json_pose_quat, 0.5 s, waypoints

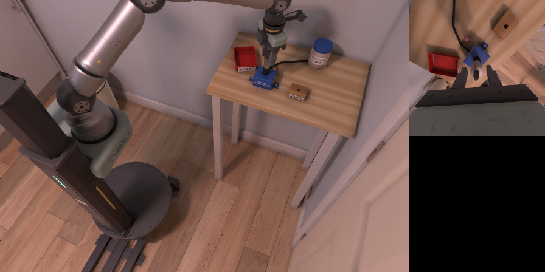R 445 -494 129, 0 0 -100, -74 -68 0, 44. Base. Camera -360 -642 890, 48 25 -84, 40 -92 -5
{"arm": {"position": [0.445, -0.494, 0.129], "rotation": [0.000, -0.916, 0.402, -0.001], "gripper": 0.044}, "base": [0.000, 0.000, 0.000]}

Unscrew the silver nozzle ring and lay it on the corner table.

{"arm": {"position": [0.445, -0.495, 0.129], "rotation": [0.001, -0.929, 0.370, -0.002], "gripper": 0.000}}
